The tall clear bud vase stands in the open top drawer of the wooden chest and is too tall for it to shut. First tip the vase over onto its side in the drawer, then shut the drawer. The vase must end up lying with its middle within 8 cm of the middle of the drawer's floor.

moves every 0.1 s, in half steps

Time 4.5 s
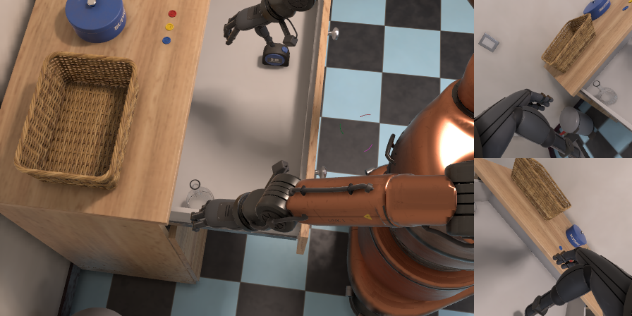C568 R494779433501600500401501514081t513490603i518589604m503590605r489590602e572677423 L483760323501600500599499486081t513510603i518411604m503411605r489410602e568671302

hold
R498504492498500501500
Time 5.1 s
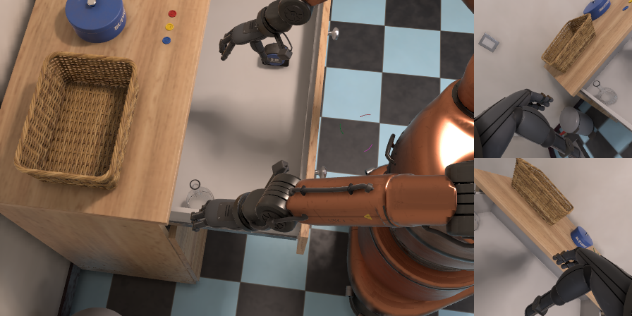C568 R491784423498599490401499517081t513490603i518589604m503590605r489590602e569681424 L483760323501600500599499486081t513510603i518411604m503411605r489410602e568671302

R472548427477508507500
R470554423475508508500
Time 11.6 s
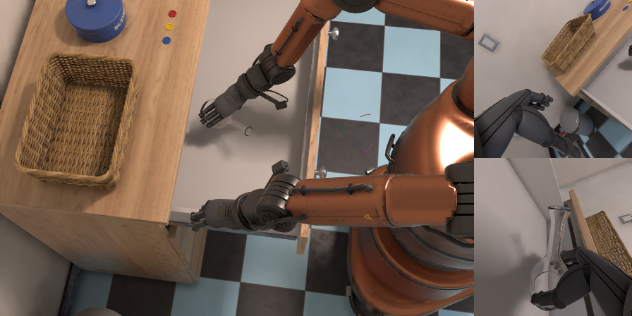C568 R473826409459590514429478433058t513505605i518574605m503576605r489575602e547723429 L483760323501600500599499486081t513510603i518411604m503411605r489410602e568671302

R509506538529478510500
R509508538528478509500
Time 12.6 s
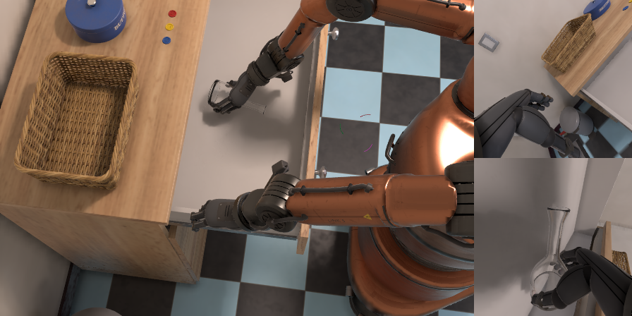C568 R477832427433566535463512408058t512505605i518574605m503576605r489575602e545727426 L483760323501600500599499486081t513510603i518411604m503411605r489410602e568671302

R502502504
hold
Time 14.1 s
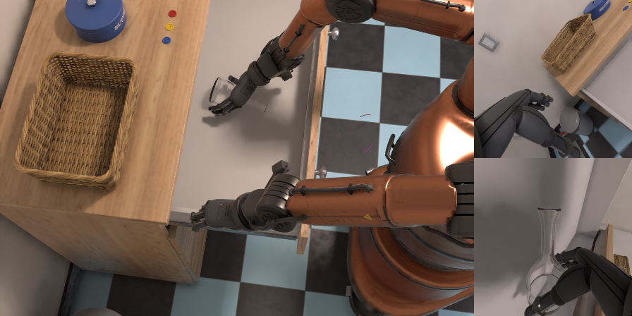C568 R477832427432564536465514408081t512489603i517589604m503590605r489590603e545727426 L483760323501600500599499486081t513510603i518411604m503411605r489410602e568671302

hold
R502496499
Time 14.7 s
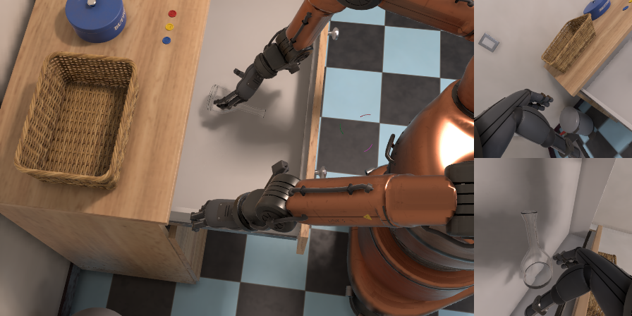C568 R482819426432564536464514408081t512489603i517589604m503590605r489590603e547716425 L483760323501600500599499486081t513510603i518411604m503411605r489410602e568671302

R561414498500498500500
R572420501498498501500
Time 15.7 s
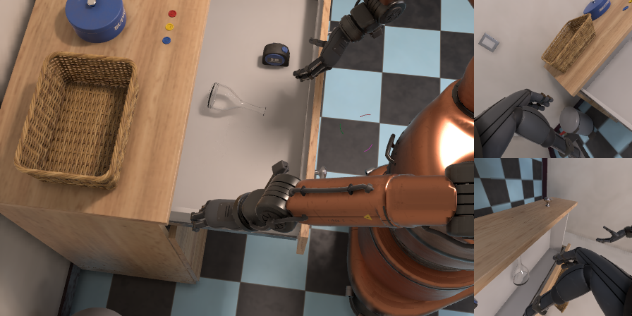C568 R531793430427564526473508404081t512489603i517589604m503590605r489590603e572684437 L483760322501600500599499486081t513510603i518411604m503411605r489410602e568671302

R604508513494490501500
R599526513492488502500
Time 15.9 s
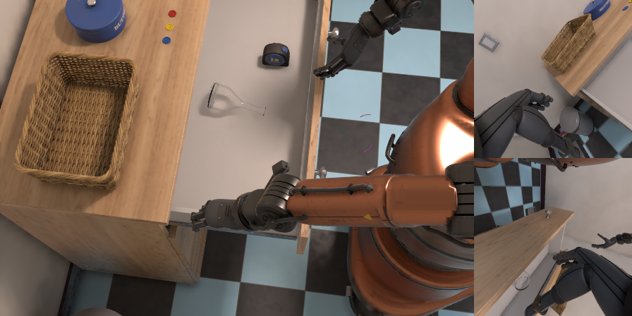C568 R542794431426564521477505403081t512489603i517589604m503590605r489590603e574685443 L483760323501600500599499486081t513510603i518411604m503411605r489410602e568671302

R586552512493488503500
R565574511493488503500 L500500500
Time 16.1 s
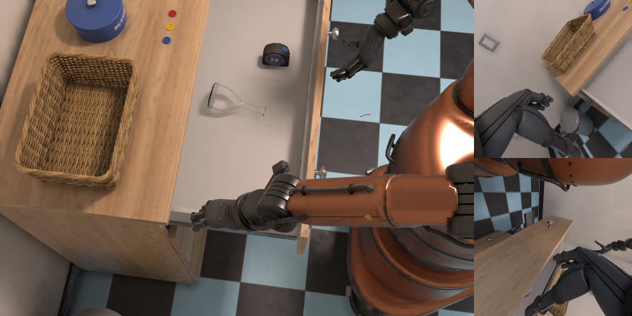C568 R549799432425563517480503402081t512489603i517589604m503590605r489590603e573692449 L483760323501600500599499486081t513510603i518411604m503411605r489410602e568671302

R535582508495490503500
R509580505496494502500e465596528
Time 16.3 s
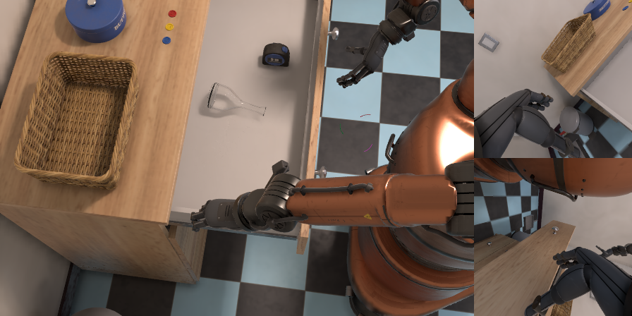C568 R553810433423563512485500401081t512489603i517589604m503590605r489590603e569704455 L483760323501600500599499486081t513510603i518411604m503411605r489410602e568671302

R495564503498496501500e473574513
R492546502e479548503
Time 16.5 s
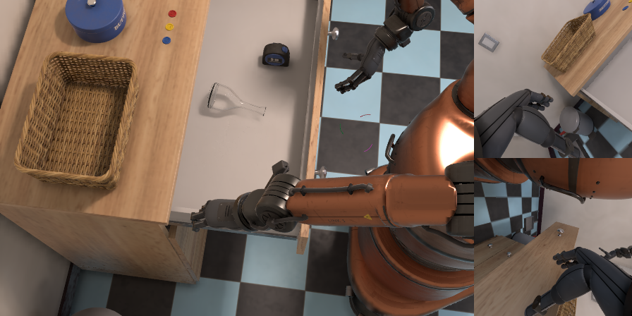C568 R552816433423563511486500401081t512489603i517589604m503590605r489590603e566713457 L483760323501600500599499486081t513510603i518411604m503411605r489410602e568671302

R496524502e493526503
Re498506501
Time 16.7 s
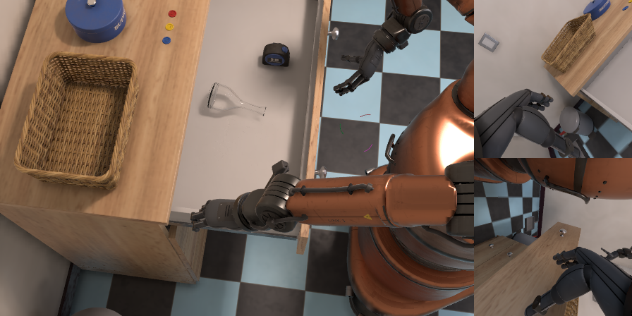C568 R552818433423563511486500401081t512489603i517589604m503590605r489590603e565716457 L483760323501600500599499486081t513510603i518411604m503411605r489410602e568671302

hold
hold
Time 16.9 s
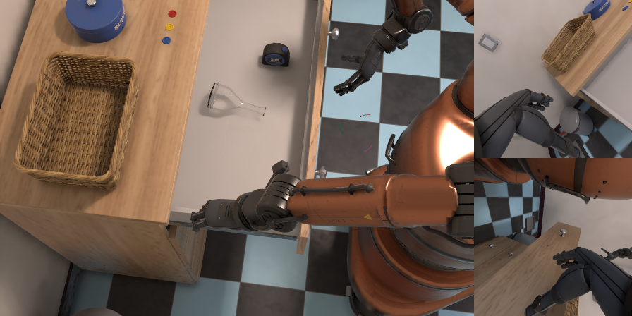C568 R552818433423563511486500401081t512489603i517589604m503590605r489590603e565716457 L483760323501600500599499486081t513510603i518411604m503411605r489410602e568671302

R487498502
R475498503
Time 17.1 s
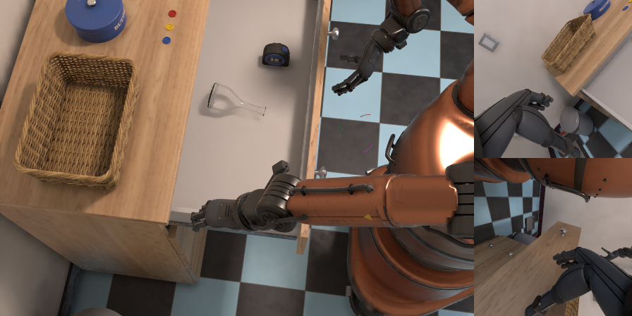C568 R550818433423563511486500401081t512489603i517589604m503590605r489590603e564715457 L483760323501600500599499486081t513510603i518411604m503411605r489410602e568671302

R461498506
R451500508
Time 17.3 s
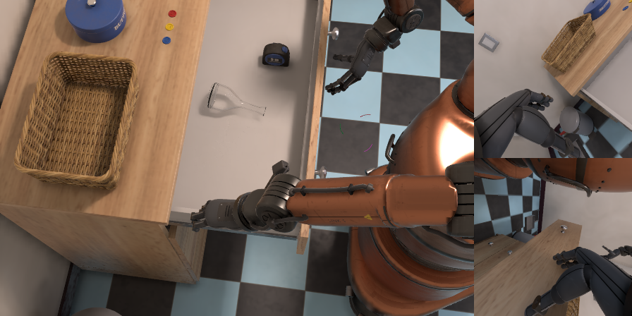C568 R546818434423563511486500401081t512489603i517589604m503590605r489590602e564714455 L483760323501600500599499486081t513510603i518411604m503411605r489410602e568671302

R438500510
R424498512
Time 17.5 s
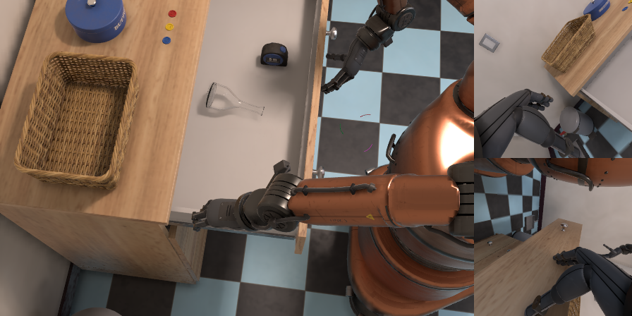C568 R541818435423563509488500401081t512489603i517589604m505590605r495594601e563713454 L484760323500600500599500486081t513510603i518411604m503411605r489410602e568671302

R402500513r495496501
R391500514r493495502
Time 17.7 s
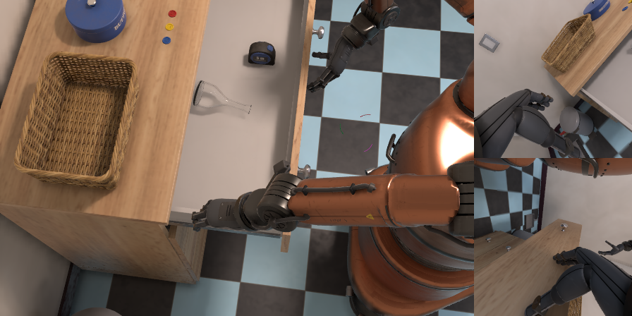C568 R534818436423563509488500401081t512489603i517589604m505591605r495594600e562712452 L483760323501600500599500486081t513510603i518411604m503411605r489410602e569671302

R390500515r493494502e476500467
R388500516r492494503
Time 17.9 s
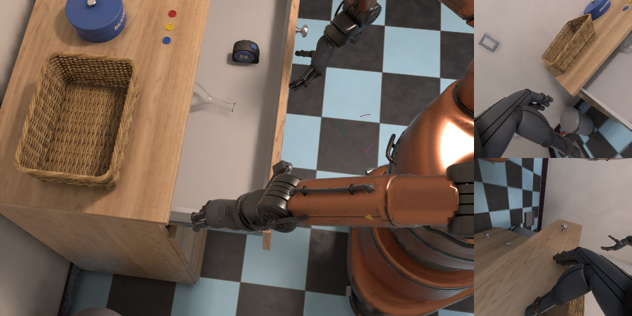C568 R521818437423563509489500401081t512489603i517589604m505590605r494593600e559712449 L483760322501600500599500486081t513510603i518411604m503411605r489410602e568671302

R388498516r492493503
R388498516r492492503
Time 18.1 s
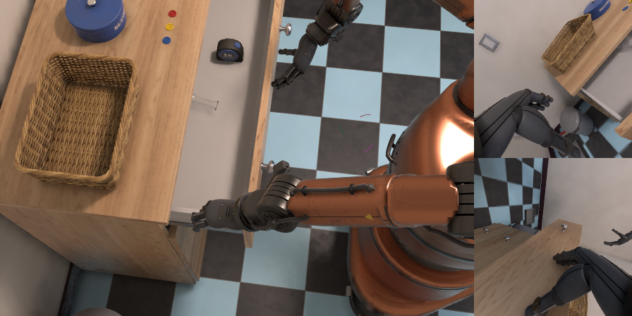C568 R510818439423563509488500401081t512489603i517589604m504590605r494593601e557713446 L483760323501600500599499486081t513510603i518411604m503411605r489410602e568671302

R386498517r492492503
R386498517r491491503
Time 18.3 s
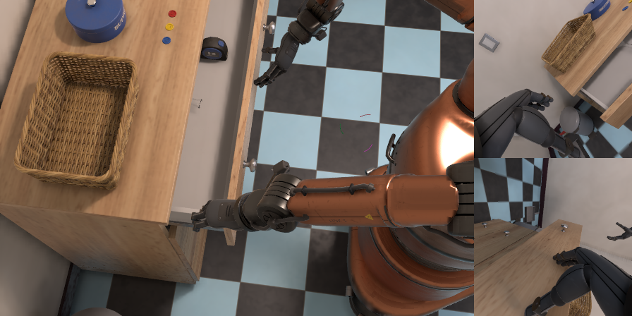C568 R502818440423563509489500401081t512489603i517589604m504590605r493593601e555715444 L483760323501600500599499486081t513510603i518411604m503411605r489410602e568671302

R386498517
R389498518r491490503
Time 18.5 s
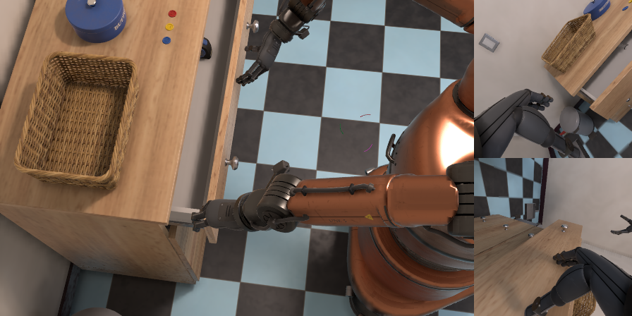C568 R488818442423563509489500401081t512489603i517589604m504590605r492593601e553719443 L483760323501600500599499486081t513510603i518411604m503411605r489410602e568671302

R395496517r492490503
R406496516r492489503
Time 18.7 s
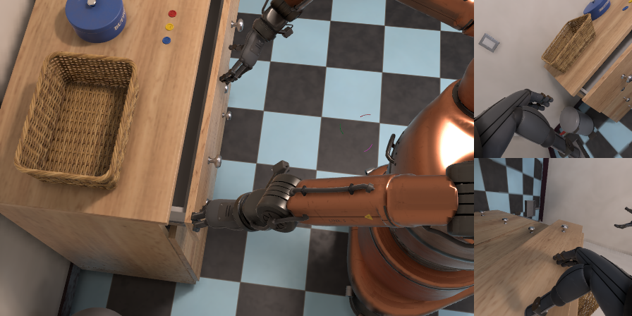C568 R478818443423563509489501401081t512489603i517589604m503590605r492592601e551724441 L483760323501600500599499486081t513510603i518411604m503411605r489410602e568671302

R418496515r491489503
R434496514r491489503
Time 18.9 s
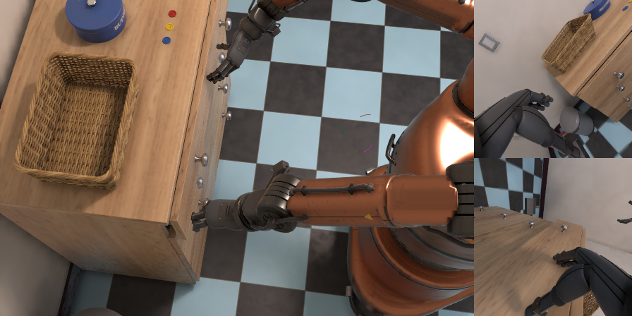C568 R471818444423563509488501401081t512489603i517589604m503590605r491591602e550729439 L483760323501600500599499486081t513510603i518411604m503411605r489410602e568671302

R451496512r491489503
R464496508r491489503
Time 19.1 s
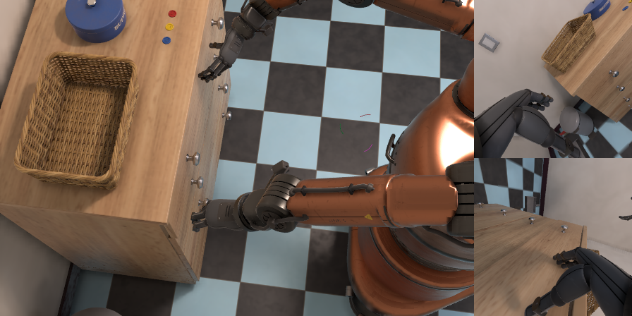C568 R468818445423563510488501401081t512489603i517589604m503590605r490590602e549732439 L483760323501600500599499486081t513510603i518411604m503411605r489410602e568671302

R477496507
R487496506
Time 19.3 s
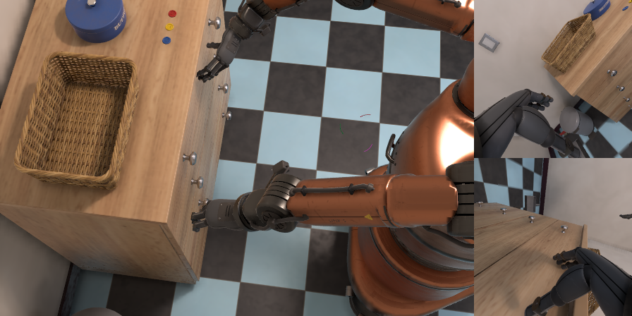C568 R466818445423563510488501401081t512489603i517589604m503590605r488589603e549734438 L483760323501600500599499486081t513510603i518411604m503411605r489410602e568671302

Rr494491502
hold
R495496504r494491502
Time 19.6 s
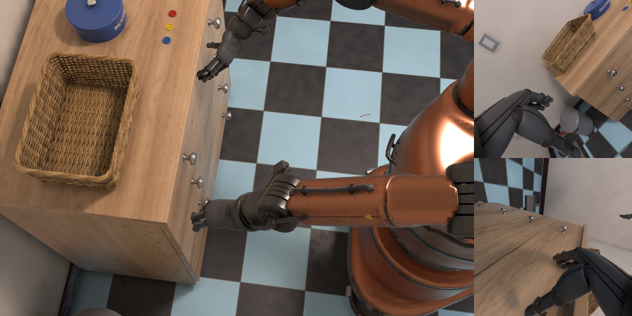C568 R466818445423563510488501401081t512489603i517589604m503590605r488589603e549734438 L483760323501600500599499486081t513510603i518411604m503411605r489410602e568671302

R514496502
R541494498r495492502
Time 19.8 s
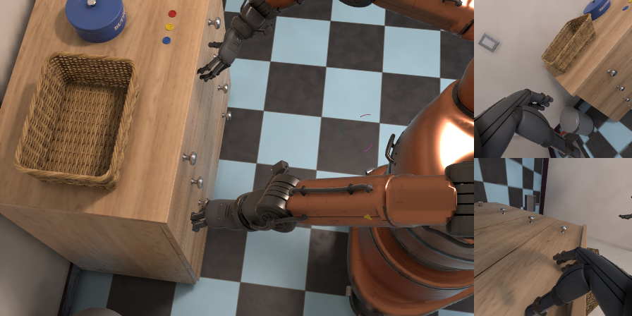C568 R468818445422562511487500401081t512489603i517589604m503590605r483583604e549732439 L483760323501600500599499486081t513510603i518411604m503411605r489410602e568671302

R569492491r499498500
R585486488r503506498
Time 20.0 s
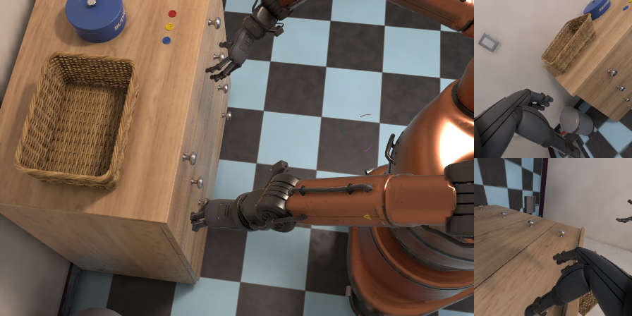C568 R474817444423562511486500401081t512489603i517589604m503590605r483581604e550726440 L483760323501600500599499486081t513510603i518411604m503411605r489410602e568671302

R589478486499500498500r504508498e519434507
R585470488r505507498
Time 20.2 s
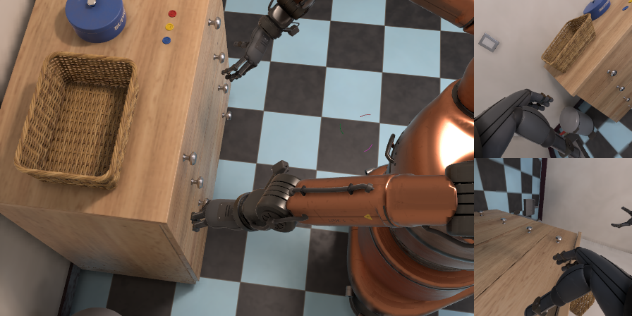C568 R486814442423563511486500401081t512489603i517589604m503590605r486588603e553719441 L483760323501600500599499486081t513510603i518411604m503411605r489410602e568671302

R572468488
R554472492
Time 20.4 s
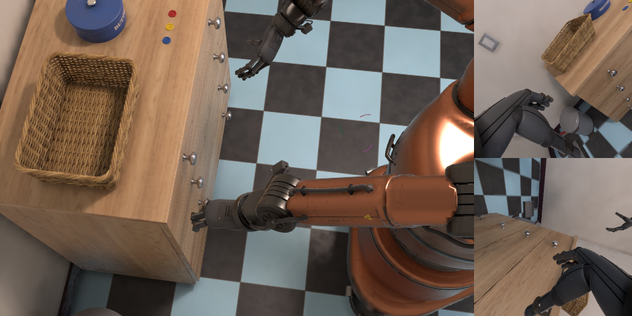C568 R493811441423563511486500401081t512489603i517589604m503590605r489590602e555712442 L483760323501600500599499486081t513510603i518411604m503411605r489410602e568671302

R530484497
R511494499
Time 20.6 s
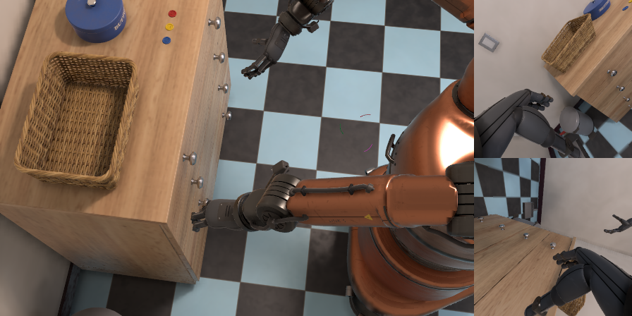C568 R496809441423563511486500401081t512489603i517589604m503590605r489590602e557709442 L483760323501600500599499486081t513510603i518411604m503411605r489410602e568671302

hold
hold
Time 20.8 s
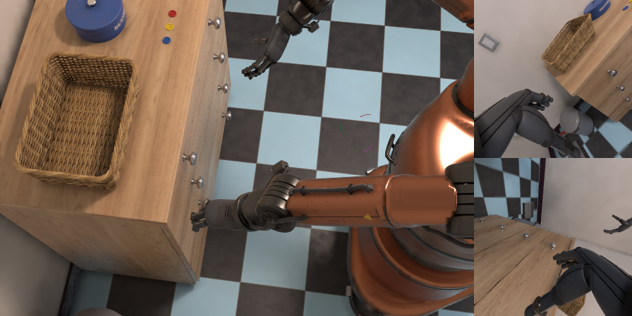C568 R496809441423563511486500401081t512489603i517589604m503590605r489590602e557709442 L483760323501600500599499486081t513510603i518411604m503411605r489410602e568671302

hold
hold
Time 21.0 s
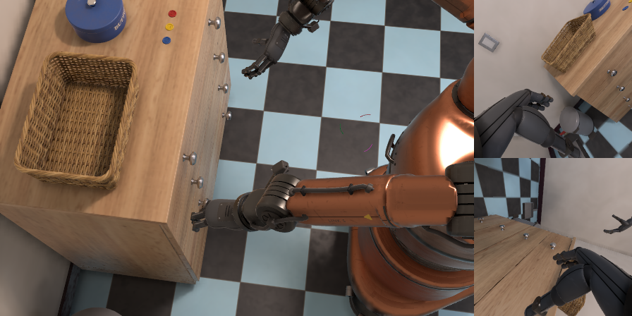C568 R496809441423563511486500401081t512489603i517589604m503590605r489590602e557709442 L483760323501600500599499486081t513510603i518411604m503411605r489410602e568671302

hold
hold
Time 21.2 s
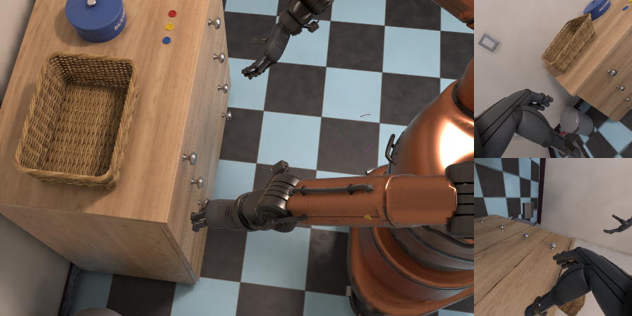C568 R496809441423563511486500401081t512489603i517589604m503590605r489590602e557709442 L483760323501600500599499486081t513510603i518411604m503411605r489410602e568671302

hold
hold
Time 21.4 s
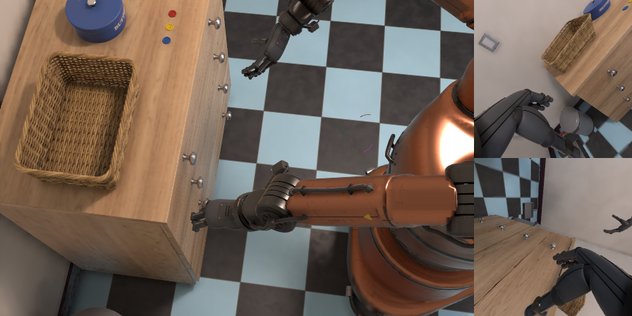C568 R496809441423563511486500401081t512489603i517589604m503590605r489590602e557709442 L483760323501600500599499486081t513510603i518411604m503411605r489410602e568671302

done
